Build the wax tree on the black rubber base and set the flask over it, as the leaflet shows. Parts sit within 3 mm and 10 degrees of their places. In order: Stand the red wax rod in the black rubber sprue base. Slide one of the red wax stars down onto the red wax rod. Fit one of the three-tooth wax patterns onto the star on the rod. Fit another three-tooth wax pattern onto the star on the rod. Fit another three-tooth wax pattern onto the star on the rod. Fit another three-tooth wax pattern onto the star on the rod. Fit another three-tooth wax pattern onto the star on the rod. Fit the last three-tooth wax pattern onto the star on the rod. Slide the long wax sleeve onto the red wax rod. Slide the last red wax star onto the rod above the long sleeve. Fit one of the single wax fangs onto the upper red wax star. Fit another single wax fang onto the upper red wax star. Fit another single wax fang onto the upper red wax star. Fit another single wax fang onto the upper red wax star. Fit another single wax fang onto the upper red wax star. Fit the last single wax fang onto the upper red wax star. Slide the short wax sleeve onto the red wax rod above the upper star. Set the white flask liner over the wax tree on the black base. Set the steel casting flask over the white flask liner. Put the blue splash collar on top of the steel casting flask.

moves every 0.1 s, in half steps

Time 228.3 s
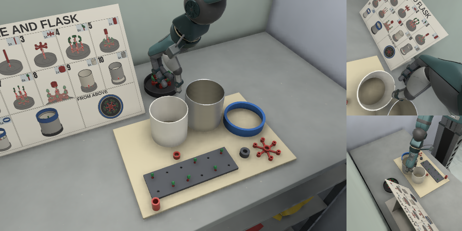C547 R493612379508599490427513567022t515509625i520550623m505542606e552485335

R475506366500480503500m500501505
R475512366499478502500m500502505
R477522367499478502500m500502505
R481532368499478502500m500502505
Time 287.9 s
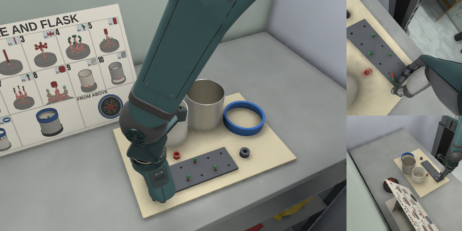C547 R486640330472580553538560430010t521515626i520540614m506540564e528503310

R500520500
R499510502
R499504502
hold
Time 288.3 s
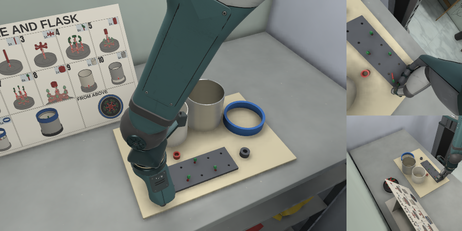C547 R486642330472580553538560429010t521515626i520539613m506540564e527505310

hold
hold
hold
Rt499505500
hold
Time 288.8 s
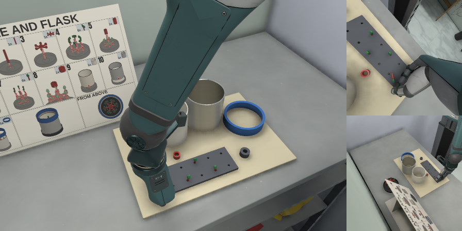C547 R486642330472580553538560429009t520516626i520539613m506540564e527505310

Rt499505500
Rt500505500
Rt500505500
hold
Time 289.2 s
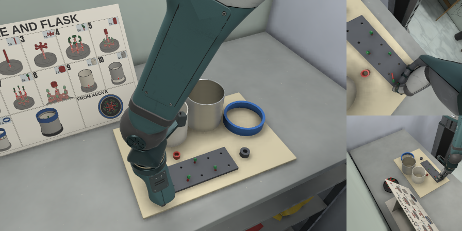C547 R486642330472580553538560429003t520521626i520539613m506540564e527505310

Rt501505499
Rt501505499
Rt501505499
hold
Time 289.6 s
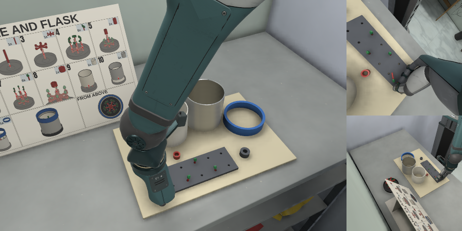C547 R486642330472580553538560429002t520523625i520539614m506540564e527505310

Rt501504500
Rt501503500
hold
hold
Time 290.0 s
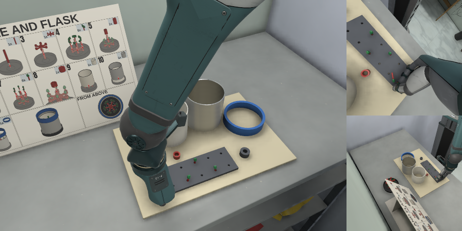C547 R486642330472580553538560429002t521523626i520539614m506540564e527505310

hold
R502498501
R502494501
R502490501t500503500
R500486500
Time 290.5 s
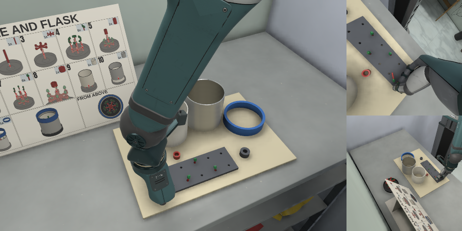C547 R486641331472580553538560429002t521524626i520541614m506540564e527504310

R500480500t501504499
R500476500t501503499
R500484500t501502499
hold
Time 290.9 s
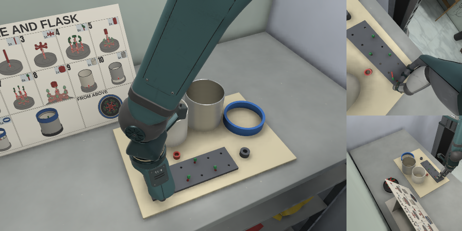C547 R486637331472580553537560429002t521524625i520541614m506540564e528501309

R500498500
hold
R500496500500502500500
R496484505500510500500
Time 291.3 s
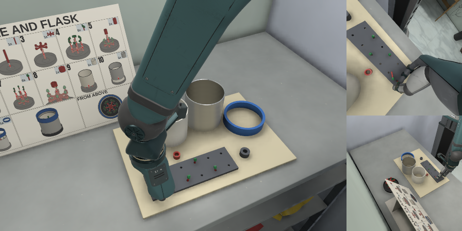C547 R486637330472580553537560429002t522524625i520541614m506540564e528501309

R490470512500520500500
R483462524500536500500
R475460534500552500500
R469460544500570500500
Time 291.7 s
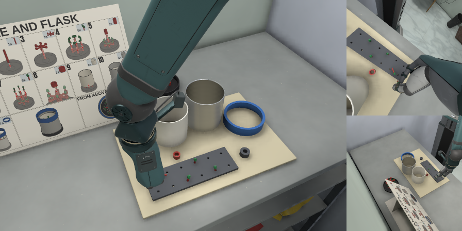C547 R483629335486580559519560422002t522524625i520541614m506540564e530498311

R465464552500580500500
R465468559500586500500
R468470561502588501500
R474474564500590503500
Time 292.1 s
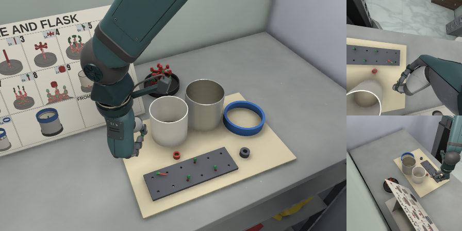C547 R477622347522580556471560426002t522524625i520541614m506540564e530502317

R477476566500590503500
R483480569499590502500
R489482571499590502500
R494484570500588503500
